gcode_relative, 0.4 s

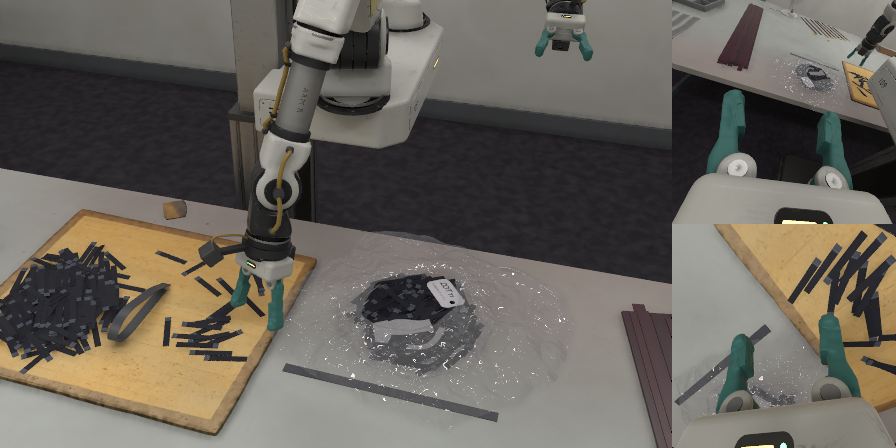R 26 -555 95, -9 -28 -96, -89 46 -5, 64. L 392 110 261, 8 -97 -23, -100 -8 1, 72. Camera 370 -1316 838, -23 78 -58, 96 28 0

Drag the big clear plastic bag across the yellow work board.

T1 G91 G1 X51.2 Y2.5 Z-18.6 A-1.1 B-1.7 C15.4 S64.1
